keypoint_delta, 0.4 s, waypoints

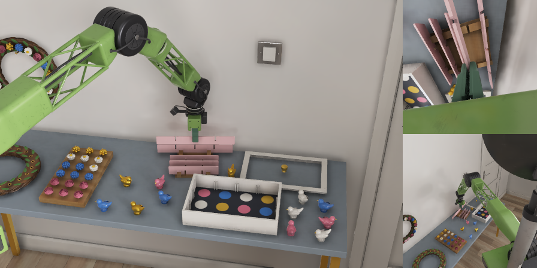R -43 1250 1794, 0 100 1, 3 -1 100, 3. Base. Camera 1339, -1 56 83, 100 2 0

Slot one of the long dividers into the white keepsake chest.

R556494354499500502499501493 B500500500
